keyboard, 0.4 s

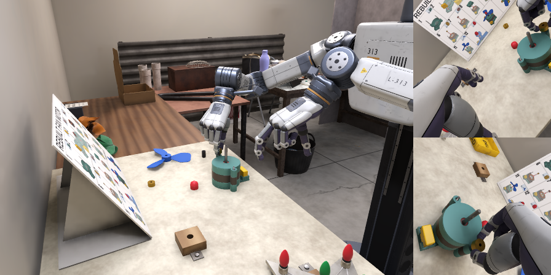R 29 371 812, -3 100 -1, -40 -2 -92, 8, tips 15 30 124, 16 61 125, 7 44 63, -10 42 56, -22 41 51. L 176 300 629, 0 100 0, 100 0 7, 96, tips 15 11 123, 24 -104 125, 6 -104 125, -10 -40 66, -21 -39 60. Base. Camera 462, -1 38 92, 100 2 0

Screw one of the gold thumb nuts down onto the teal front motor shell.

R> f8 w1 x8 L> x1
